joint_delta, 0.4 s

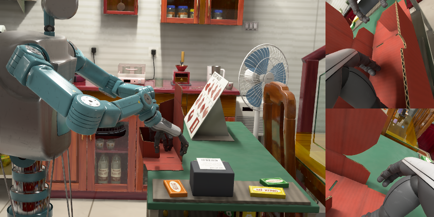R joints 69 38 -77 108 35 -64 80, 537 -84 58, 0 31 -95, 100 0 0, 72, tips 15 3 125, 21 90 125, 5 90 125. L joints 53 45 -62 111 48 -56 6, 492 136 15, 10 5 -99, -62 78 -3, 93, tips 13 9 123, 21 -99 126, 4 -99 125. Torso joints 267. Base. Camera 565 -1669 510, -4 98 -19, 100 4 4

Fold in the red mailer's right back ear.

R501499500499501499499499t501500500i500500500m500500500 L489508493495514533467485t506492502i500500500m500500500 B500500500
